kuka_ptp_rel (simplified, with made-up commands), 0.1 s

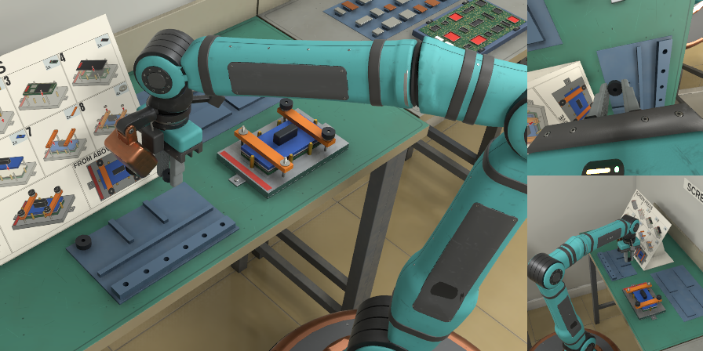R joints -38 -16 118 0 77 -63, 398 262 73, 0 1 -100, -98 -18 0, 23. Camera -451 742 984, 57 -46 -68, -58 -81 6

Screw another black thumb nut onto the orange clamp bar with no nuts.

PTP_REL {A1 2.86, A2 -0.51, A3 0.11, A4 -0.10, A5 0.34, A6 -11.60}
GRIP(17.4)
